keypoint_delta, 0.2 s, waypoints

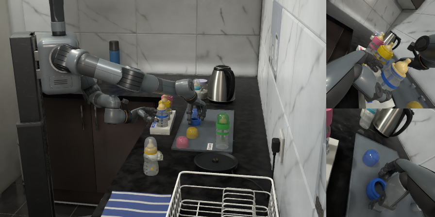R 153 696 1902, 0 100 1, 66 -1 75, 72, tips 17 2 123, 28 91 125, 6 91 125, -13 41 66. L -34 658 1834, 96 26 -15, -15 1 -99, 64, tips 17 -7 123, 27 -87 125, 6 -87 124, -13 -40 67. Base. Camera 727, 0 32 95, 100 1 0

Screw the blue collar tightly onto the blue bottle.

R499506499504500503498500497t500500500i500500500m500500500r500500499 L513503497499500496500500505t500500501i500500500m500500500r500500500 B500500500
